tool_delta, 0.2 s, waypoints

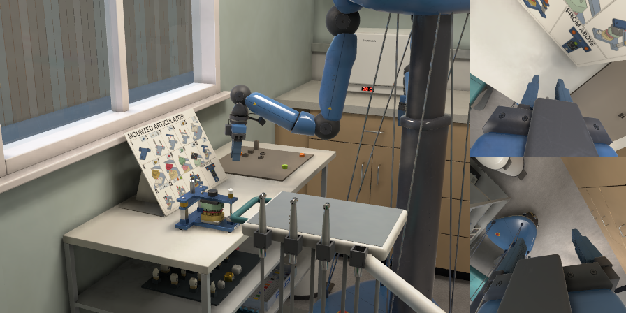R 771 650 2658, 0 100 0, 82 0 57, 94. L -2 642 2126, -9 99 -5, -10 4 99, 35. Base. Camera 1563, 0 29 96, 100 1 0

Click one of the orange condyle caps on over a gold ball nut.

R500500500 L492553507498498512500 B500500500
